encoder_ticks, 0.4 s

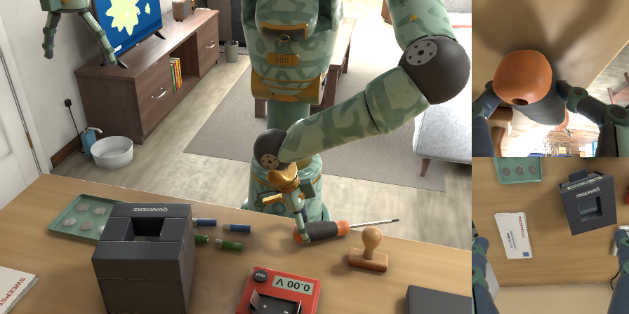R joints 110 56 -95 103 102 -97 -42, 382 -212 350, 0 0 -100, 0 100 0, 83, tips 0 -50 96, 0 49 97. L joints 71 20 -122 98 -115 77 -77, 270 92 18, -7 34 -94, -98 -20 0, 20, tips 0 7 92, 0 -24 96. Torso joints 528. Camera 862 166 556, -79 -27 -55, -30 95 -3
3294,2683,968,3225,3210,940,1569,83,0,-50,96,0,49,97,2852,2277,661,3169,744,2919,1170,20,0,7,92,0,-24,96,528

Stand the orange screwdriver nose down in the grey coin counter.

3294,2683,968,3225,3210,940,1569,83,0,-49,96,0,49,97,2852,2276,661,3169,745,2920,1170,21,0,9,92,0,-27,96,528
